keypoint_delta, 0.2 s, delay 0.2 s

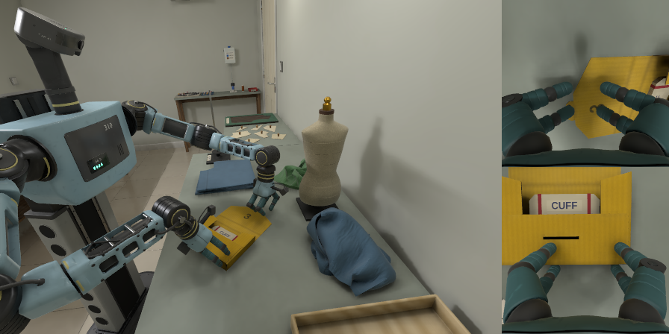R -152 526 498, 25 91 32, 79 0 -61, 80, tips 19 -48 131, 19 48 131, -19 48 131, -19 -48 131. L 12 540 683, -11 98 -14, -61 -18 -78, 32, tips 19 25 112, 19 -23 111, -19 -23 111, -19 23 111. Base. Camera 564, -3 45 89, 100 6 0

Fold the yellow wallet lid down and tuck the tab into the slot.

R500504501504500495496499500t499500501i500500500m500500501r500501500 L501504500496499494506501507t500503501i500495501m500495501r500505502 B500500500
